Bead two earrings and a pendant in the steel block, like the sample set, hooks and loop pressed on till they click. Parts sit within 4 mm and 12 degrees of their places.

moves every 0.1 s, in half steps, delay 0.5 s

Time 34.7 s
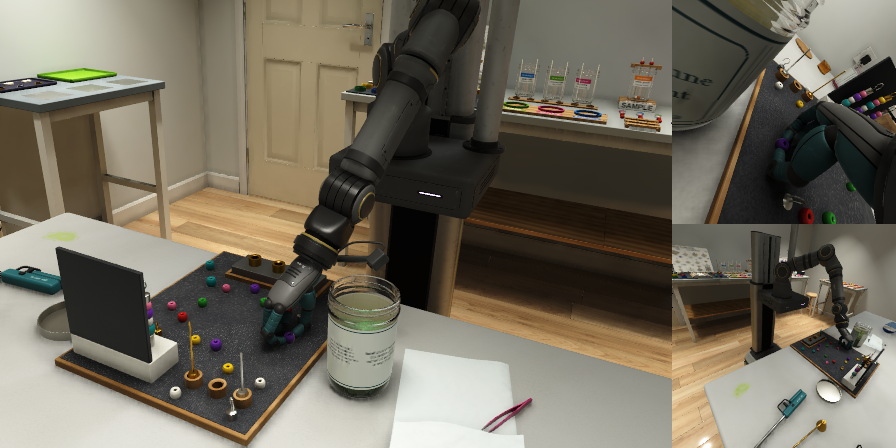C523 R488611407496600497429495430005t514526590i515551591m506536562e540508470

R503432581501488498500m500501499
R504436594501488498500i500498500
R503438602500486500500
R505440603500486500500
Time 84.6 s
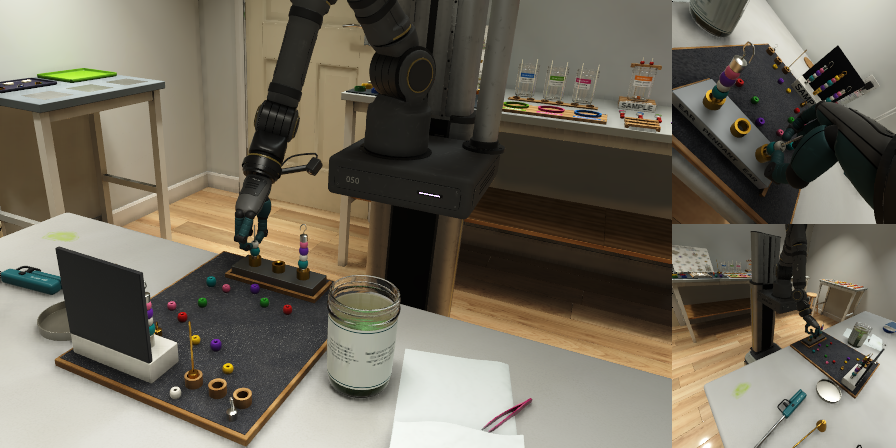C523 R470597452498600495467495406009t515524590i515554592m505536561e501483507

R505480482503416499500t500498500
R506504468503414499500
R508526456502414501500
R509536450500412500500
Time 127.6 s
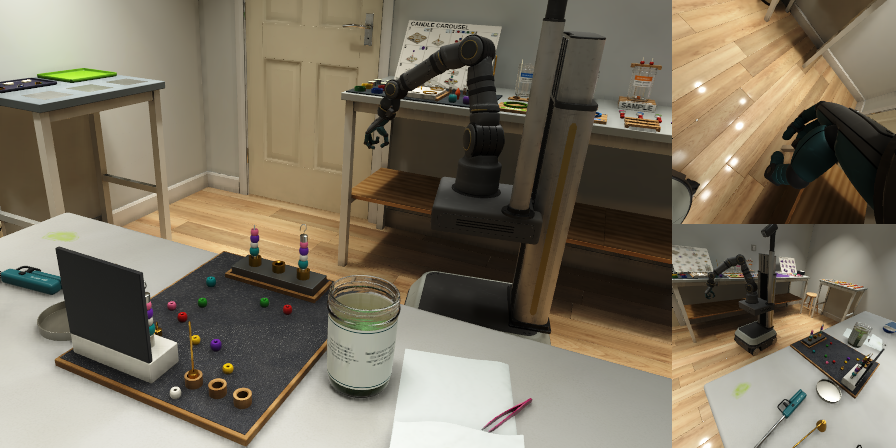C523 R541632725528595487414531540011t514523591i514556592m506537562e604543680

R497550501e500552500
R498552499e500552500
R500552500e500552500
R500552500e500552500
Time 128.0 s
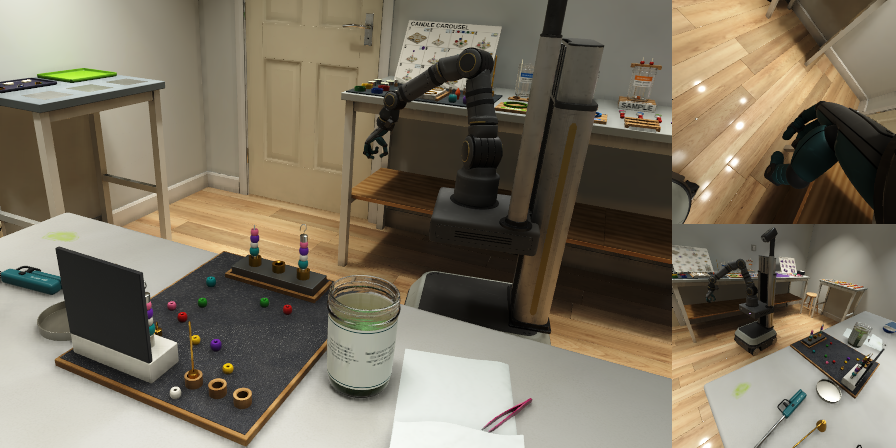C523 R541641725528595487414531540011t514523591i514556592m506537562e604552680

R500552500e500552500
R500548500e501550498
R500542500e501548496
R500534500e502546494
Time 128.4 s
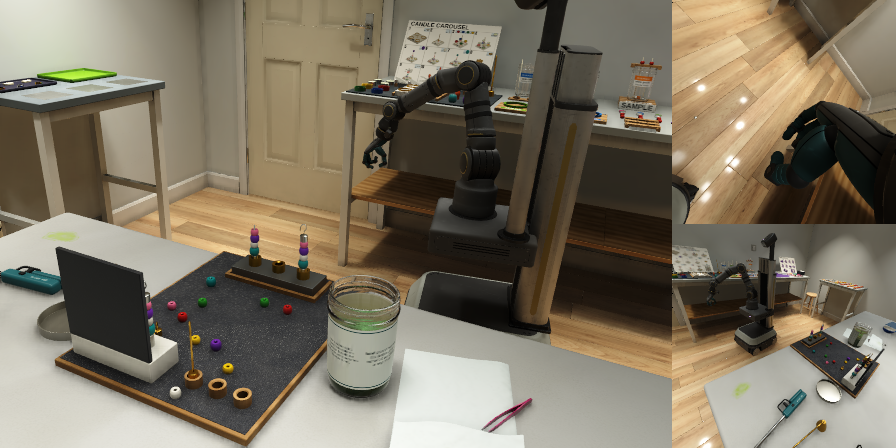C523 R541650725528595487414531540011t514523591i514556592m506537562e604561680

R500528500e501536496
R500520500e499524497
hold
hold
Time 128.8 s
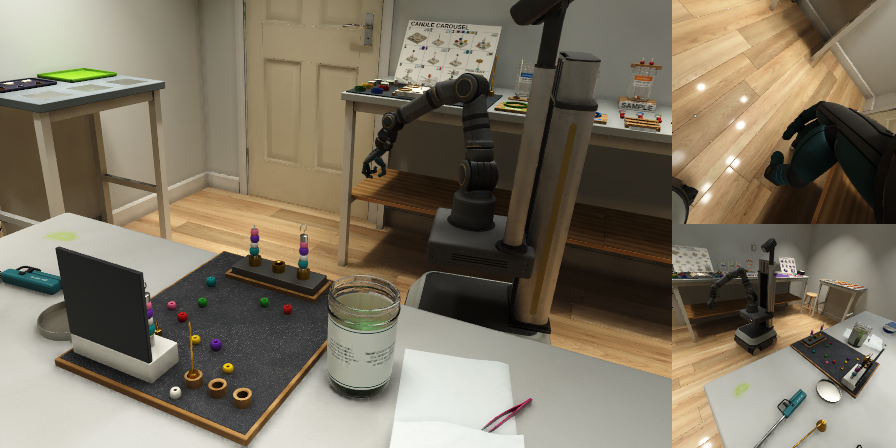C523 R541659725528595487414531540011t514523591i514556592m506537562e605570680

hold
R500504500
R500512500e499510502
R500526500e500526500
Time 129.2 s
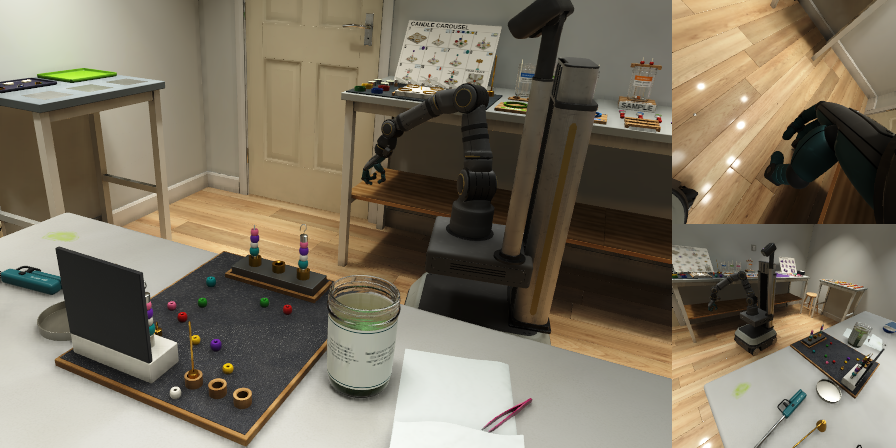C523 R541664725528595487414531540011t514523591i514556592m506537562e605575679

R500542500e500542500
R500556500e499552504
R500562500e498554506
R498560499e498554506
R498552499e499552502
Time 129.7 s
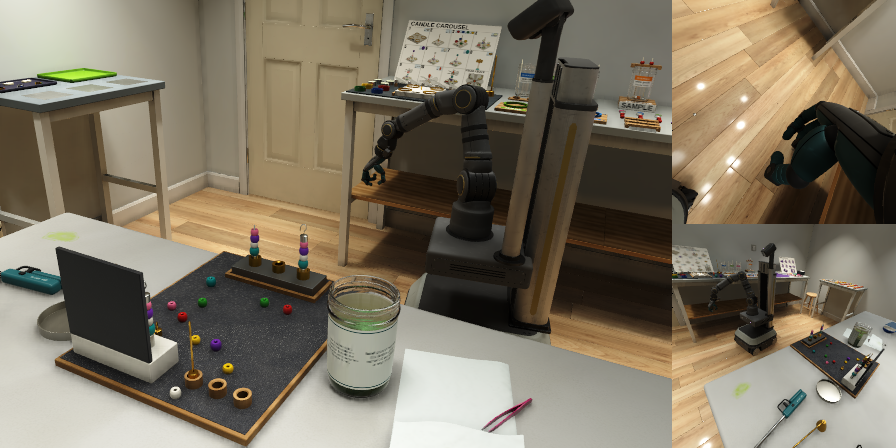C523 R541665725528595487414531540011t514523591i514556592m506537562e605576679

R499550502e500552500
R499550502e500552500
R500552500e500552500
R500552500e500552500
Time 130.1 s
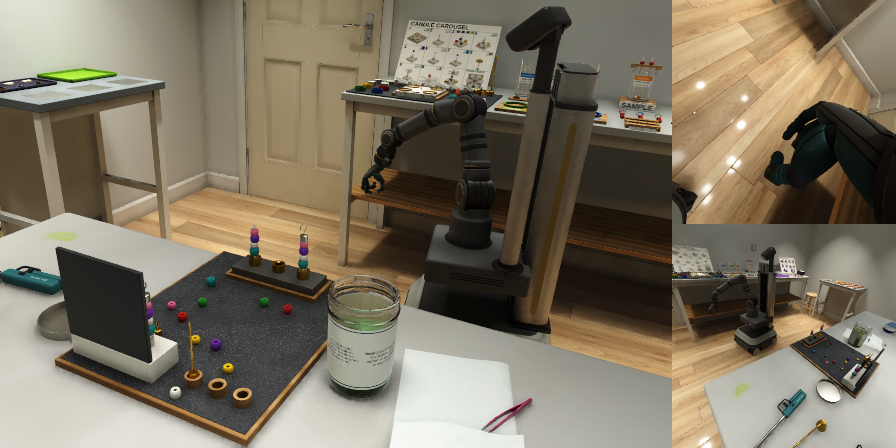C523 R541675725528595487414531540011t514523591i514556592m506537562e604586680

R500546500e501550496
R500532500e502544494
Re502526494
hold
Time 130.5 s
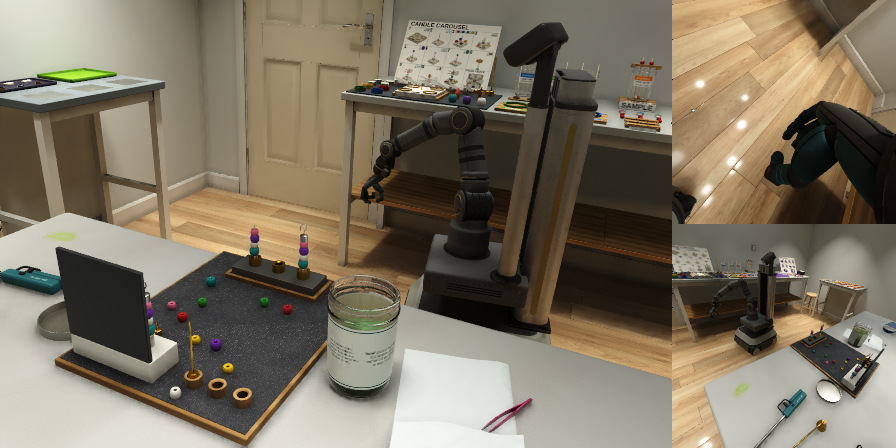C523 R541684725528595487414531540011t514523591i514556592m506537562e604595680

hold
R499502502
hold
hold
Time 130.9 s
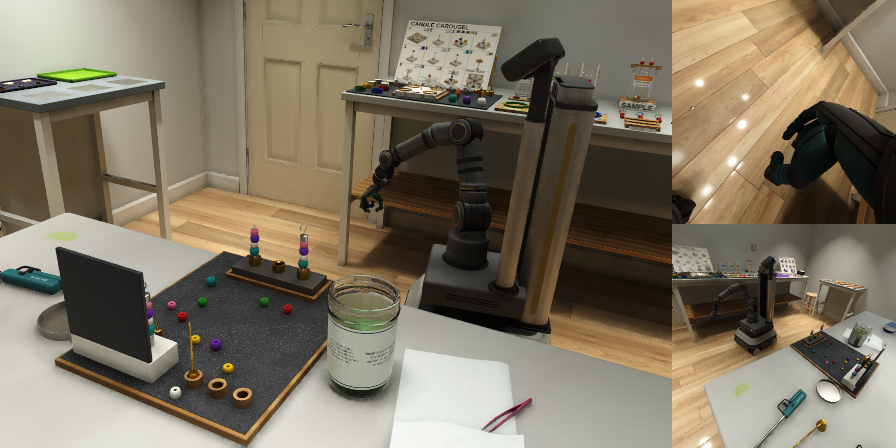C523 R541691725528595487414531540011t514523591i514556592m506537562e605603679

R494516489501502503500t500503500i500497500
R487536478502506505500t500503499i500498499
R478564462503510508500t500502500i500498500
R471582452506512511500i500499499
